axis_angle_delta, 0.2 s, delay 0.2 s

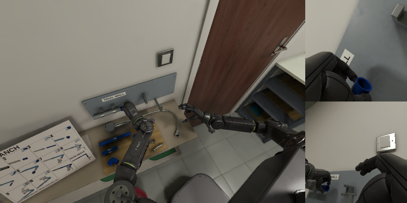R 495 -85 161, 55 79 -27, 50 -4 87, 81, tips 13 -11 103, 20 89 104, 5 90 105, -8 33 56, -18 33 51. L 718 139 178, 78 17 -60, -62 17 -76, 11, tips 17 -23 104, 14 -55 105, 5 -38 53, -8 -36 47, -18 -35 43. Base. Camera 271 270 826, 48 -34 -81, -60 -80 -2

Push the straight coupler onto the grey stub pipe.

right position: 0.0 0.2 0.0; rotation: -0.99 0.12 -0.04 0.2; thumb: 0.0 0.0 0.0; ring: 0.0 0.1 -0.1; little: 0.0 -0.1 -0.1
left position: 0.4 1.5 0.0; rotation: -0.14 -0.11 0.98 0.8; gripper: 0.0; thumb: 0.0 -3.6 -1.9; index: 0.6 3.6 -2.1; middle: 0.0 0.0 0.1; ring: 0.0 0.0 0.0; little: 0.0 0.0 0.0
base: 0.0 0.0 0.0
